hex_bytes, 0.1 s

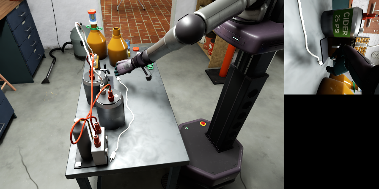R -125 655 948, -35 70 63, -87 0 -49, 17, tips 15 24 125, 15 69 126, 6 44 74, -10 40 66, -21 39 59. Base. Camera 726, 0 65 76, 100 0 0

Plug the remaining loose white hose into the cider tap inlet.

8498028867FA7B07F6D7C80082F8008027D1800800800800800800800800800800800800800
